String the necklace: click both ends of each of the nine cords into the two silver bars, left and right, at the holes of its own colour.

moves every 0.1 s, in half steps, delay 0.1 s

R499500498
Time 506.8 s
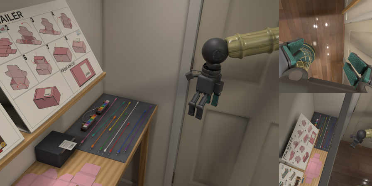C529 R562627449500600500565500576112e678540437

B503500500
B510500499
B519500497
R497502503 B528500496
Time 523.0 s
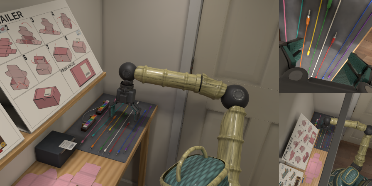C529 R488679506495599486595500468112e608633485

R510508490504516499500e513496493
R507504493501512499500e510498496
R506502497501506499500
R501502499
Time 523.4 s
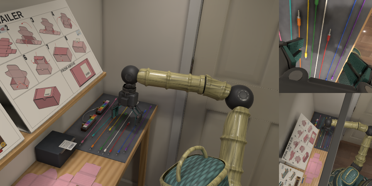C529 R490680504495599489590500457112e610632484

R500500497500500500500
hold
hold
R500498500500500500460
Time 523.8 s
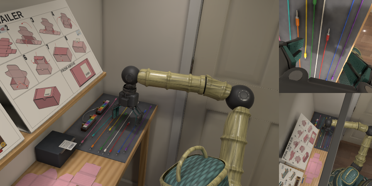C529 R490681504495599489590500457112e610632484

R500498500500500500460
R500500500500500500460
R499500499500500500460
R499500499500500500460
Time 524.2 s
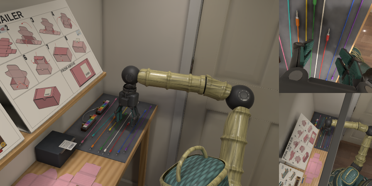C529 R490681504495599489590500457058e610632484

R500500500500500500460
R500500500500500500468
hold
hold
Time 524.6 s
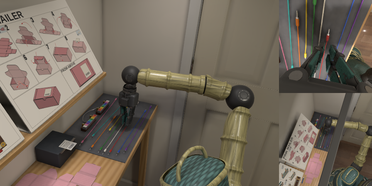C529 R490681504495599489590500457014e610632484

R501504507500494500500
R504510516500486500500
R504518516500484500500
R503522511500488500500
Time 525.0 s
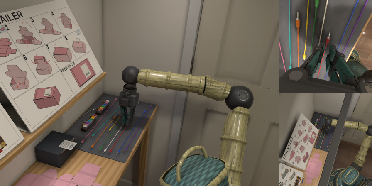C529 R491682506495599489593500463015e610633485

R501522504500492500500
R501522501e502510510
R500520500e500508508
R499518499e500506506
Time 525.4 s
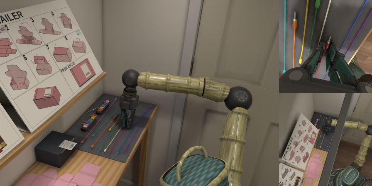C529 R491687507496599488595500468015e611636488

R499514499500502500493e499504504
R500514500500502500493
R500514500499500499493
hold
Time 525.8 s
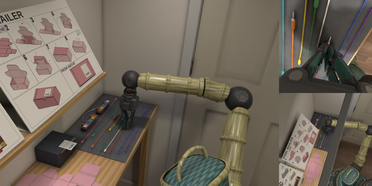C529 R491688507497599490595500467007e610635488

hold
hold
hold
hold
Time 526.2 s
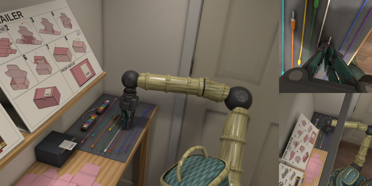C529 R491688507497599490595500467007e610635488

hold
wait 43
R494490503499492504500
R492468506500482508500
R489460511502464518500e513522518
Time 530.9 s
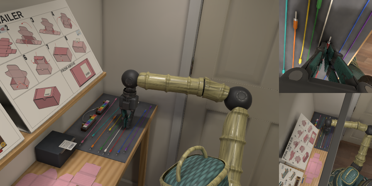C529 R491686507496599489596501471007e610636488

R486468514503446525500e519540532
R486484520500438528500e516550541
R482486521497438528500e510554544
R482490524495438528500e500554545
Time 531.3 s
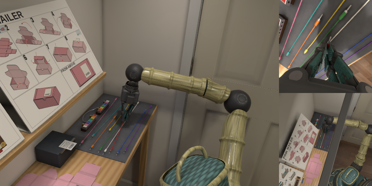C529 R487679511481597484596522517007e613646496

R479496527490436527500e491554544
R478500529489436526500e476550544
R473502530486438523500e464548543
R472504531482438521500
